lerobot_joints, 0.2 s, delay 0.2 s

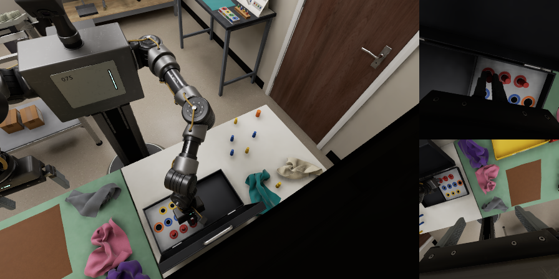R joints 143 8 -133 79 -73 57 148, 547 -176 1303, 0 0 -100, 0 -100 0, 110. L joints 89 11 -111 60 -62 -3 146, 687 164 905, 26 2 -97, 7 -100 0, 13. Torso joints 788. Base. Camera 880 98 1835, -47 28 -84, 45 89 5
{"right_j1.pos": 143.4, "right_j2.pos": 8.2, "right_j3.pos": -132.6, "right_j4.pos": 78.6, "right_j5.pos": -73.3, "right_j6.pos": 57.4, "right_j7.pos": 148.2, "right_grip.pos": 100, "left_j1.pos": 88.6, "left_j2.pos": 11.0, "left_j3.pos": -111.0, "left_j4.pos": 60.2, "left_j5.pos": -62.4, "left_j6.pos": -3.3, "left_j7.pos": 145.7, "left_grip.pos": 12, "t1.pos": 787.8, "forward.pos": 0.0, "left.pos": 0.0, "turn_left.pos": 0.0}

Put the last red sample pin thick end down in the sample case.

{"right_j1.pos": 143.3, "right_j2.pos": 8.3, "right_j3.pos": -132.5, "right_j4.pos": 78.7, "right_j5.pos": -73.2, "right_j6.pos": 57.2, "right_j7.pos": 148.4, "right_grip.pos": 100, "left_j1.pos": 88.1, "left_j2.pos": 10.5, "left_j3.pos": -113.0, "left_j4.pos": 59.6, "left_j5.pos": -60.5, "left_j6.pos": -2.5, "left_j7.pos": 146.1, "left_grip.pos": 9, "t1.pos": 788.7, "forward.pos": 0.0, "left.pos": 0.0, "turn_left.pos": 0.0}
